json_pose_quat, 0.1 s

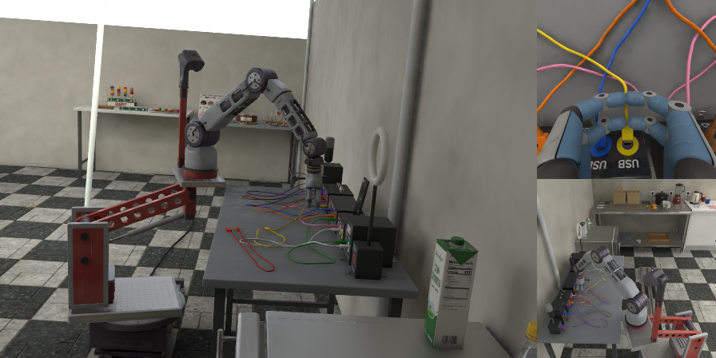R 679 -490 844, 5 0 -100, 27 96 2, 0, tips 18 -7 131, 18 5 131, -18 9 131, -18 -8 131. Base. Camera -116 -2477 1420, 28 94 -21, 96 -27 7
{"arm": {"position": [0.679, -0.490, 0.844], "rotation": [0.024, 0.135, 0.991, 0.005], "gripper": 0.000, "thumb": [0.018, -0.007, 0.131], "index": [0.018, 0.005, 0.131], "middle": [-0.018, 0.009, 0.131], "ring": [-0.018, -0.008, 0.131]}, "base": [0.000, 0.000, 0.000]}

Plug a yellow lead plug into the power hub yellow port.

{"arm": {"position": [0.681, -0.491, 0.844], "thumb": [0.018, 0.020, 0.106], "index": [0.018, -0.031, 0.091], "middle": [-0.018, -0.027, 0.092], "ring": [-0.018, 0.028, 0.092]}}
